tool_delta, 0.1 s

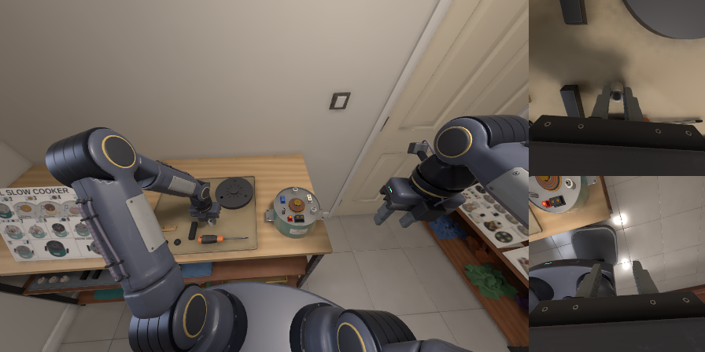R 295 370 200, 0 100 0, 99 0 -11, 48. L -234 701 375, 0 100 0, 100 0 -6, 20. Base. Camera 1592, 0 74 68, 100 0 0

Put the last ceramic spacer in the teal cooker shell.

R500500500 L500500495500500500490 B500500500
